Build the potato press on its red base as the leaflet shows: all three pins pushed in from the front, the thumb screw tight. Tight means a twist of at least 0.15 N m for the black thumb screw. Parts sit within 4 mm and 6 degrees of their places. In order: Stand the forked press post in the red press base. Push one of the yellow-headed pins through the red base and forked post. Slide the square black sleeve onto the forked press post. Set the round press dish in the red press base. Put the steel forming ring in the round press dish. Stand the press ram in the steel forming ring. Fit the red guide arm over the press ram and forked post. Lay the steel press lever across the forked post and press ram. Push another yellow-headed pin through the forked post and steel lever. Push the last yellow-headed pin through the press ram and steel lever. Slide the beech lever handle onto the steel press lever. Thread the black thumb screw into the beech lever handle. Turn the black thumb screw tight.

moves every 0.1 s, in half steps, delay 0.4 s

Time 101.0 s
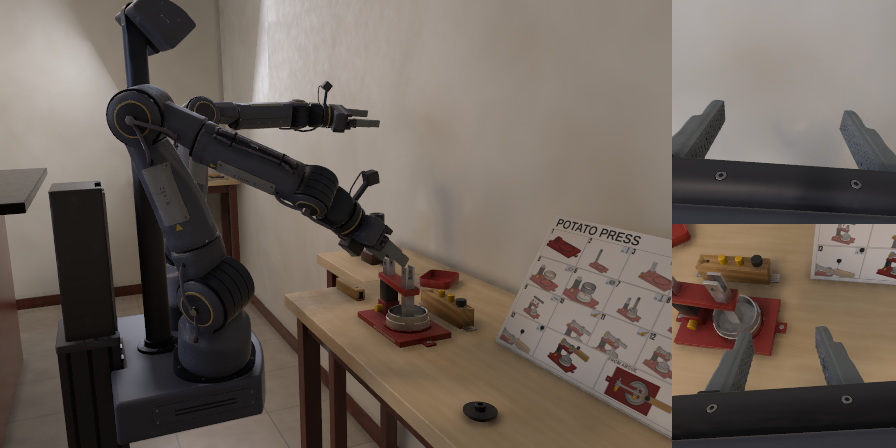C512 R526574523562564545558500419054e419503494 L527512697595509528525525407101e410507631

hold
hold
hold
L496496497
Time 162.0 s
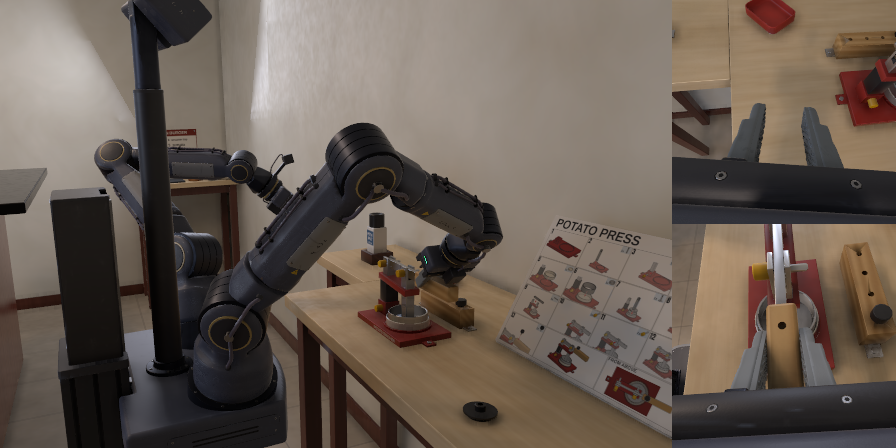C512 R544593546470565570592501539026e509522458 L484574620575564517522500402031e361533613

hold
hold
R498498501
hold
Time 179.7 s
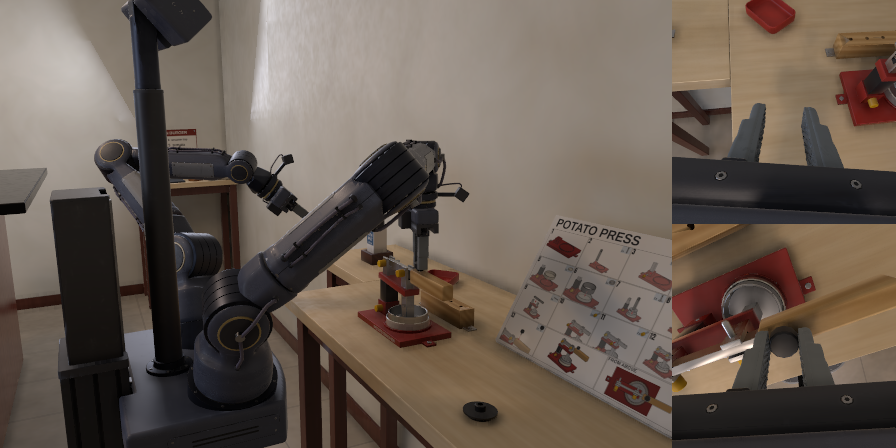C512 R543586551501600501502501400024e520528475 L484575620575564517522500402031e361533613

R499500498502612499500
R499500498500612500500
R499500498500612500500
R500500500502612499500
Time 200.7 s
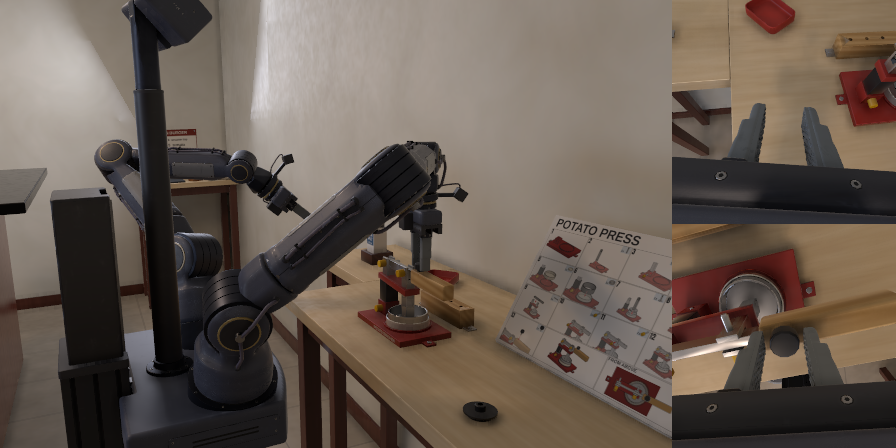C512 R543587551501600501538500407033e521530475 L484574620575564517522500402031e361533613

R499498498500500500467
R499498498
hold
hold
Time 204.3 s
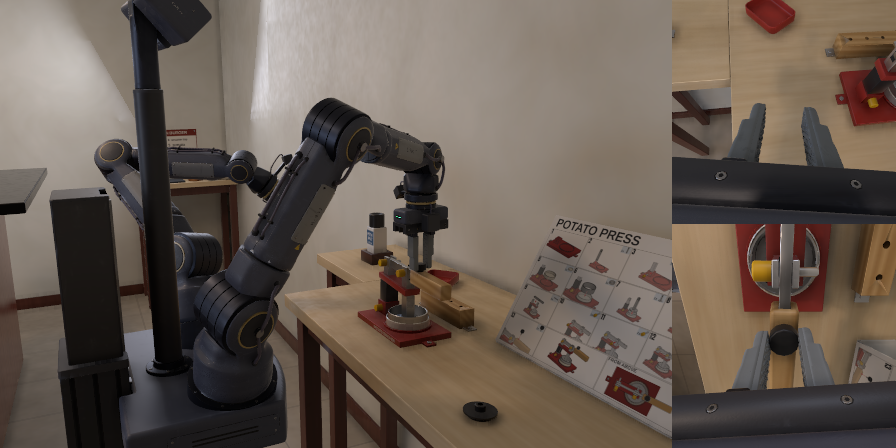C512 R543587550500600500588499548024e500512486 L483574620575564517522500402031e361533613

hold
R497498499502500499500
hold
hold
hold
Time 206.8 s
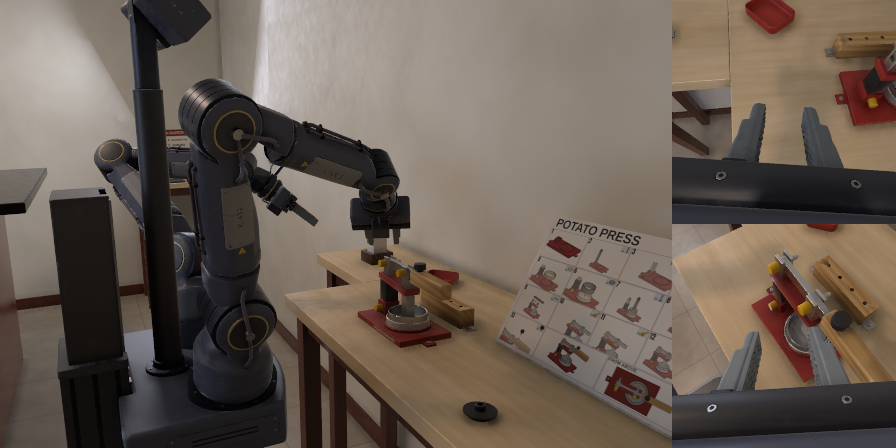C512 R521569541514562577599498484040e456506447 L483574620575564517522500402031e361533613

hold
hold
hold
R499500503
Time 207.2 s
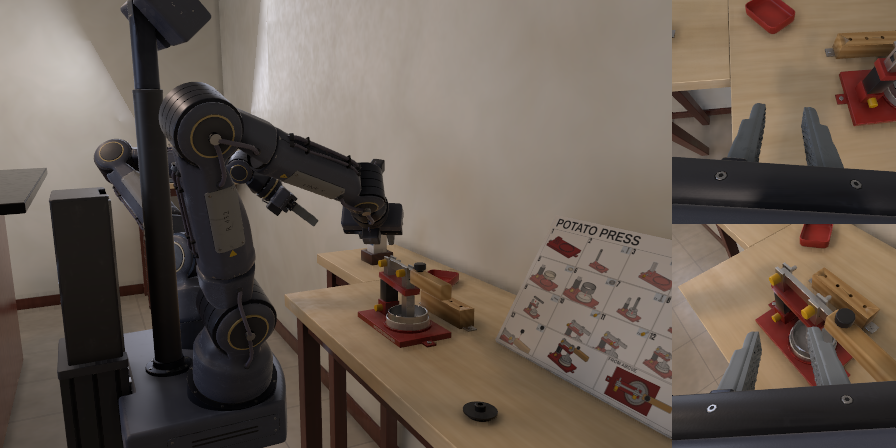C512 R520569540516557581598500480040e454506446 L483574620575564517522500402031e361533613

hold
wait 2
R520504495497488499500
R542510490497476499500
R555516488497470499500
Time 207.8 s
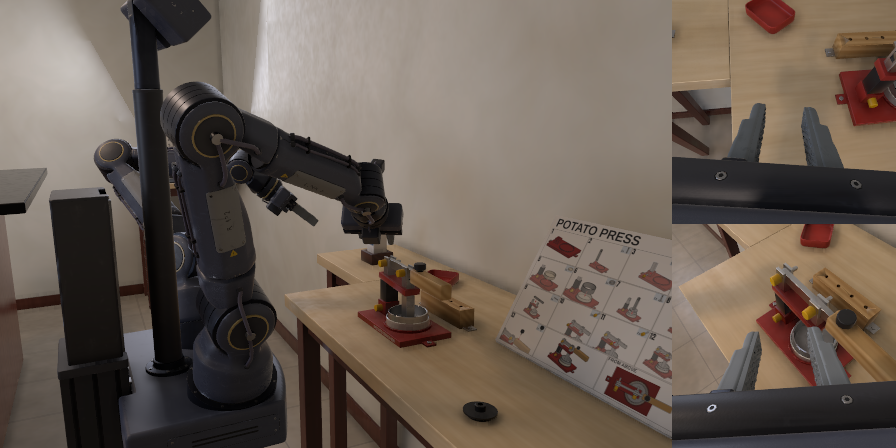C512 R520569540516557581598500480040e455506446 L483574620575564517522500402031e361533613

R557516489496468500500
R556516487496466500500
R558518486496466500500
R558516486496468500500
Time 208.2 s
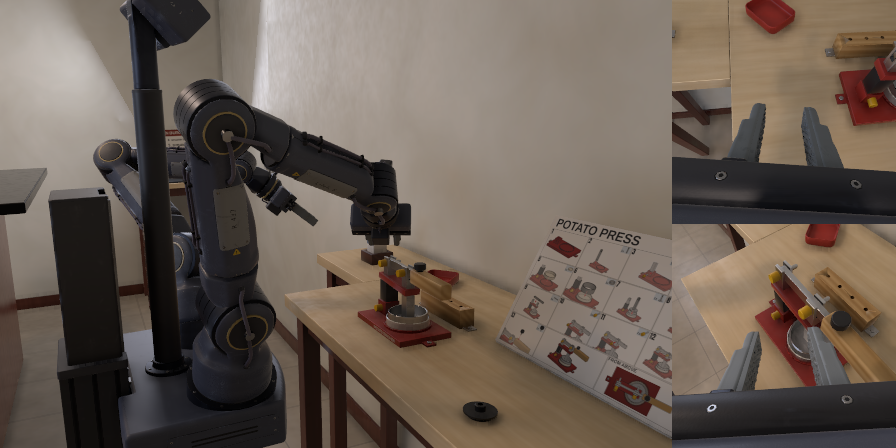C512 R524570539509558581599499489040e461505449 L483574620575564517522500402031e361533613

R556516487495468498500
R550514488496472497500
R544512489497476499500e566528520
R523506493500486500500
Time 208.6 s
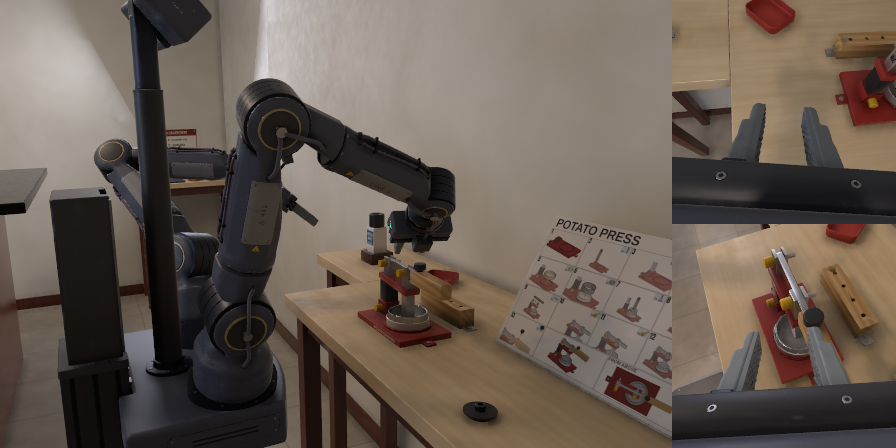C512 R538574537487561578598500517040e484506461 L483574620575564517522500402031e361533613

hold
R497498499
R497498499
R498504501
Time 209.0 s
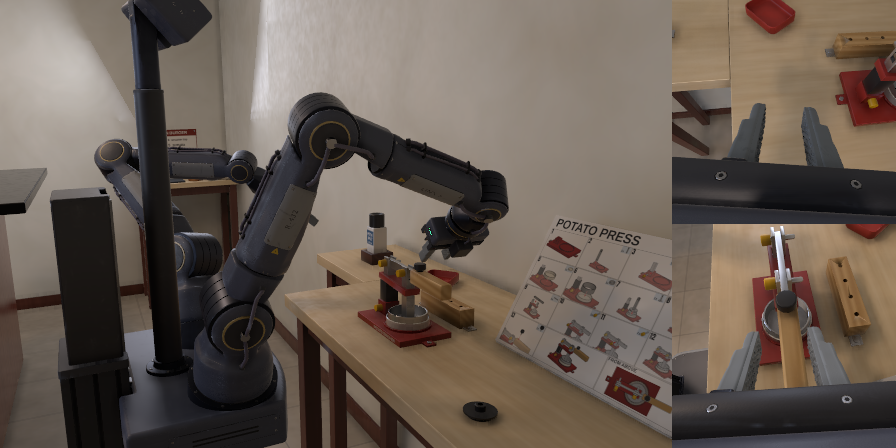C512 R548577535473563573594500535040e496511465 L484574620575564517522500402031e361533613

R494526510
R488550521498500501500
R488562529
R486560530
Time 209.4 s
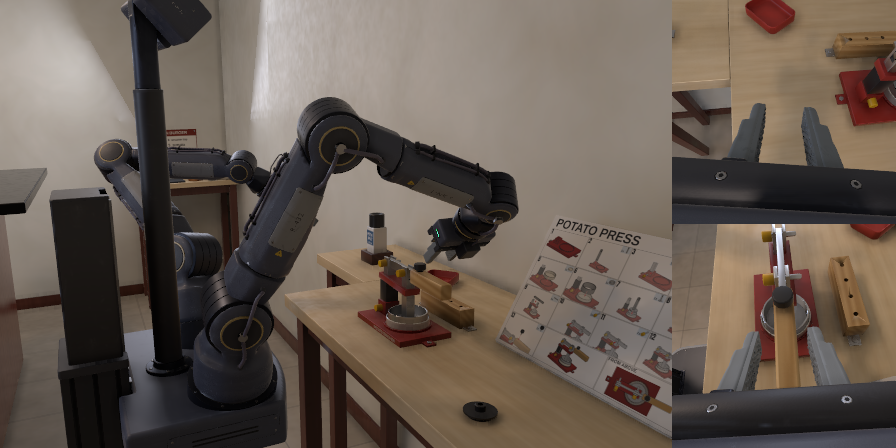C512 R549577534471563572593499537040e498512466 L483574620575564517522500402031e361533613

R487546527
R488528521
R492512511
hold
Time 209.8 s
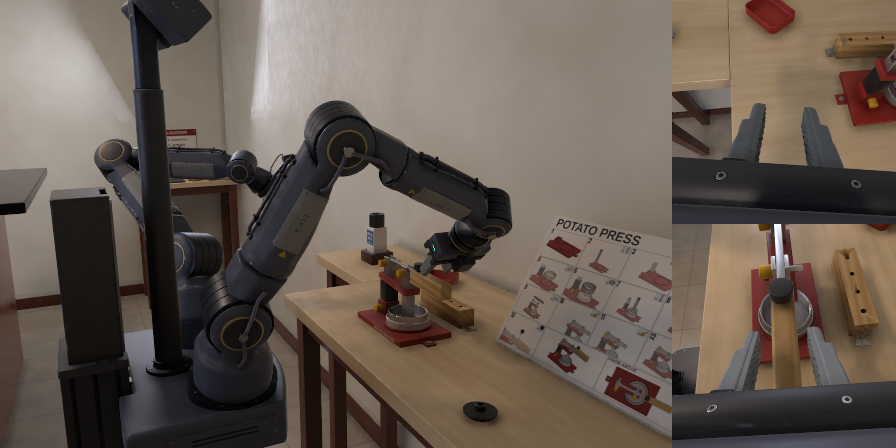C512 R547588539471563572593500537040e502514468 L484574620575564517522500402031e361533613

hold
R499498498500502500460
hold
hold
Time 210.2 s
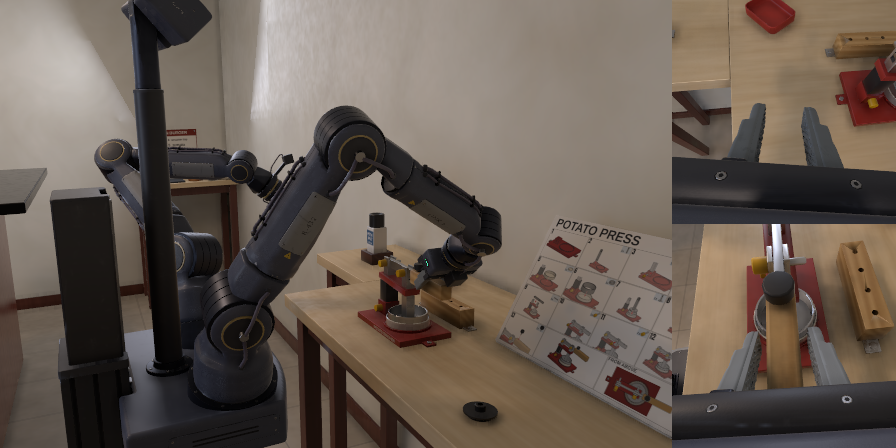C512 R545593543471563572593500537040e504515470 L484574620575564517522500402031e361533613

hold
hold
hold
hold
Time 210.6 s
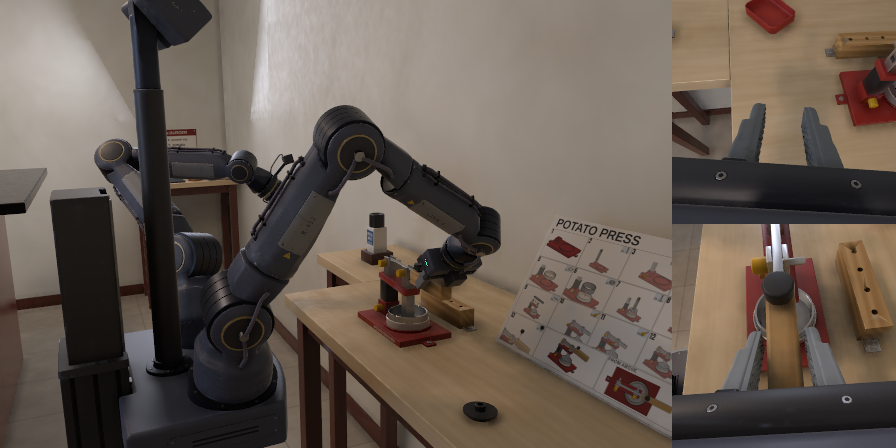C512 R545593543472563572593500536028e503515470 L484574620575564517522500402031e361533613

hold
R501498497499496498500
R503498496500492500500
R501500497500494500500
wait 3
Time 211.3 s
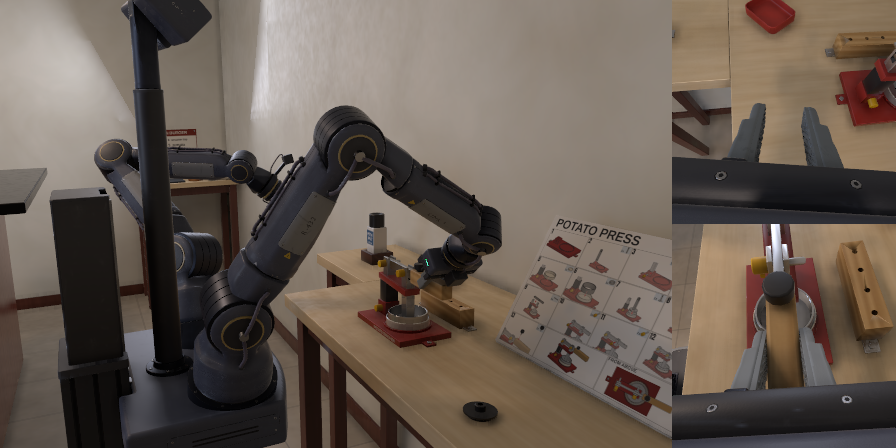C512 R546593543471564571592500538026e504515470 L484574620575564517522500402031e361533613

hold
R499498498500500500516
hold
hold
hold
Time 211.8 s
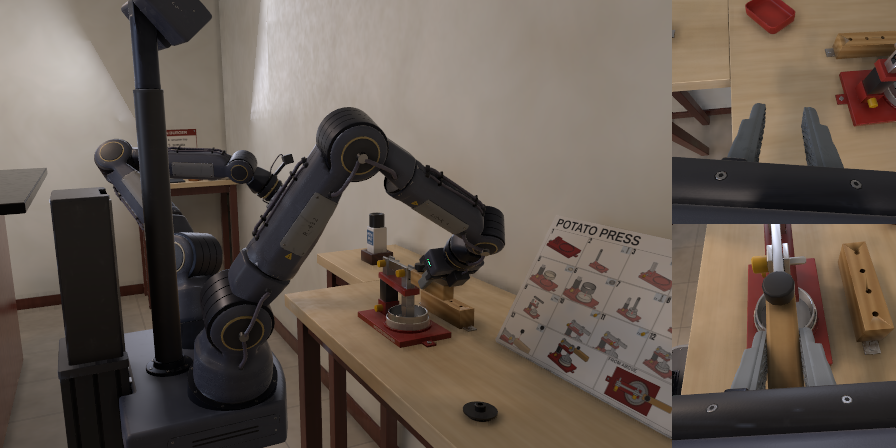C512 R546593543469563571592500539026e505515470 L484574620575564517522500402031e361533613

hold
hold
hold
hold
R504478482
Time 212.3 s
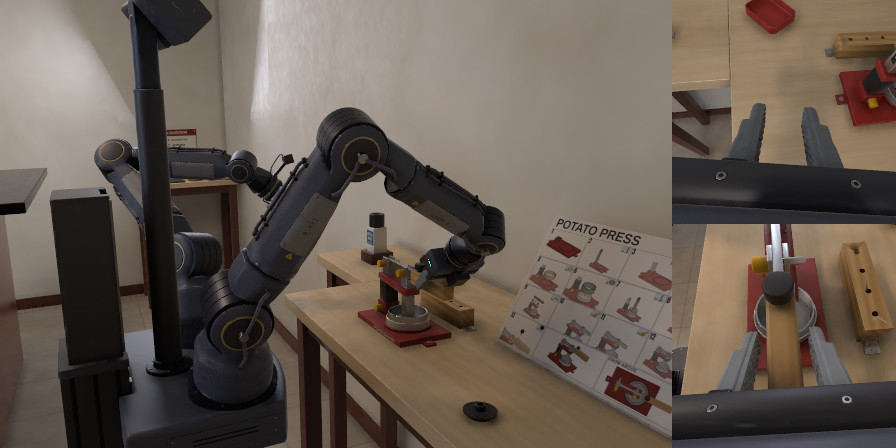C512 R546593543469563571592500539042e505515470 L484574620575564517522500402031e361533613

R510456466
R499442462500510500500
R479442472502520499500
R457448490504528500500
R442460505504532500500
R437466512504536500500
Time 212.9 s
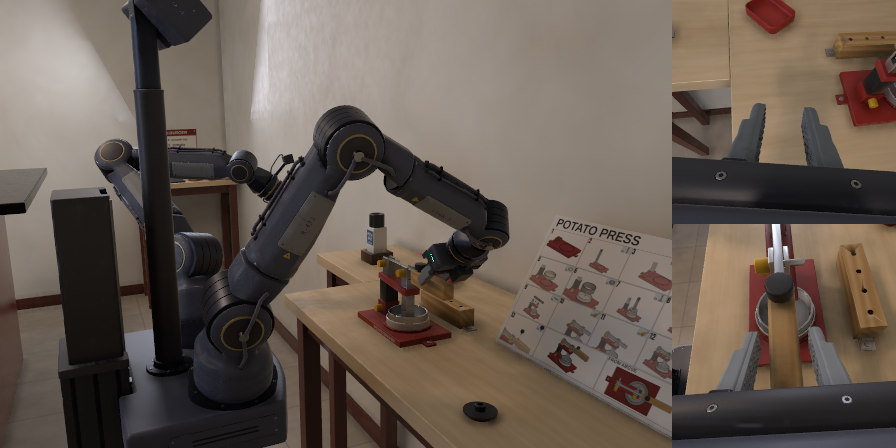C512 R547589540470563571592500539042e503514469 L484574620575564517522500402031e361533613

R436468510504536500500
R437468507505536502500
R437468507505536502500
R443470506504534500500
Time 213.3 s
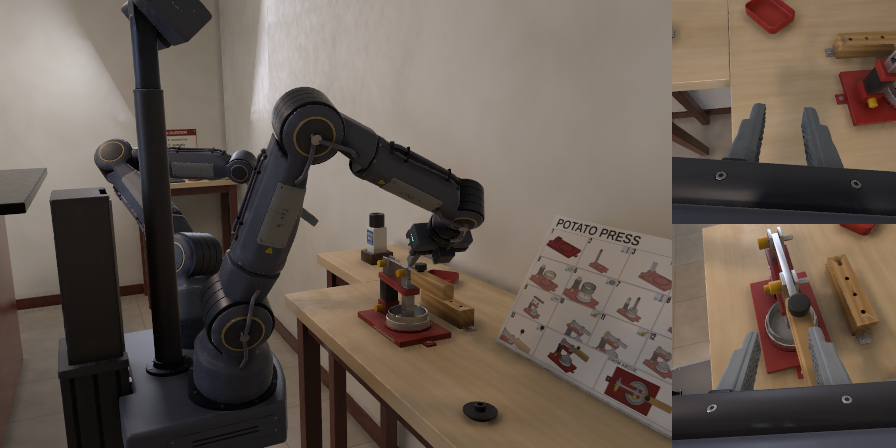C512 R540578537484562577598499521042e486507461 L483574620575564517522500402031e361533613

R454476505503528501500
R472486503502516499500
R489494501
hold
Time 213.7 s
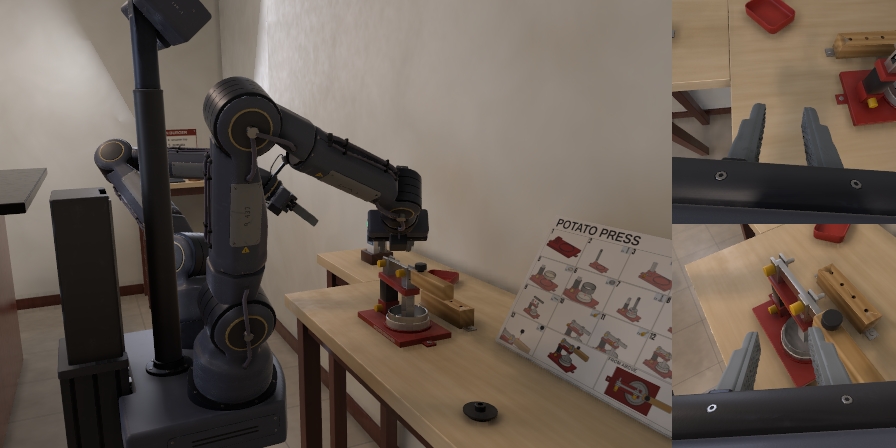C512 R524571540508558581599500490042e459505449 L483574620575564517522500402031e361533613

hold
hold
hold
R502500499
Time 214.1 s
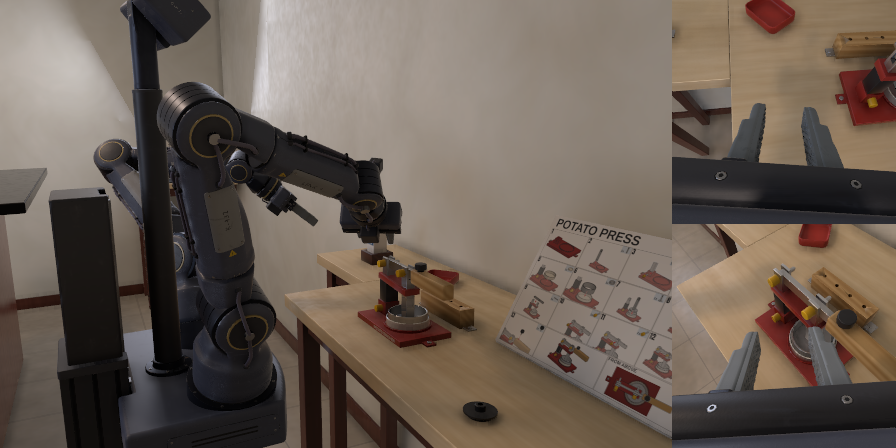C512 R519568540517558580598499480042e454506446 L483574620575564517522500402031e361533613

hold
hold
hold
hold
hold
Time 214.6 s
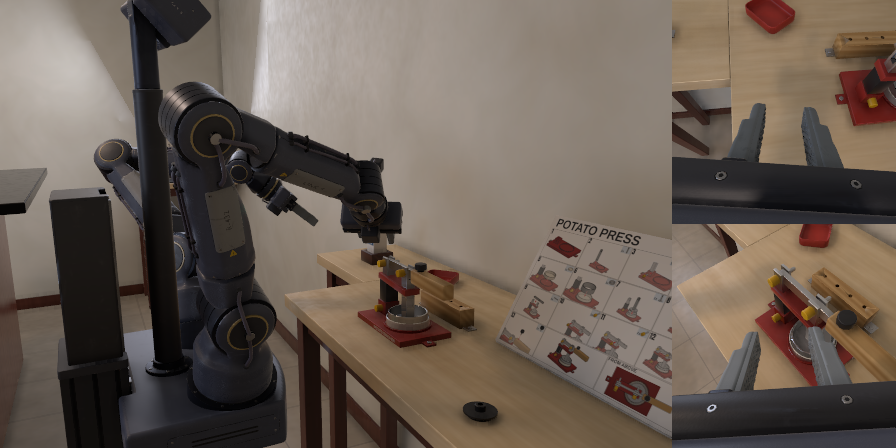C512 R520568540517558580598499480042e454506446 L483574620575564517522500402031e361533613

hold
hold
hold
hold
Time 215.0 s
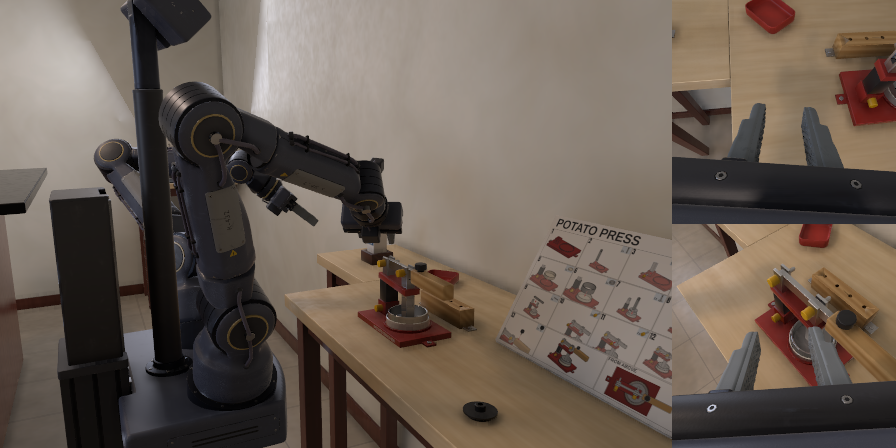C512 R520568540517558580598499480042e454506446 L483574620575564517522500402031e361533613

hold
hold
hold
hold
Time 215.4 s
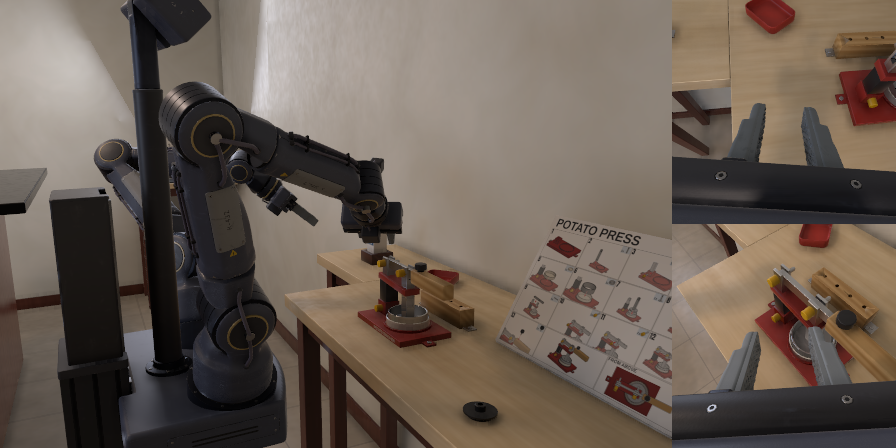C512 R520568540517558580598499480042e454506446 L483574620575564517522500402031e361533613

done
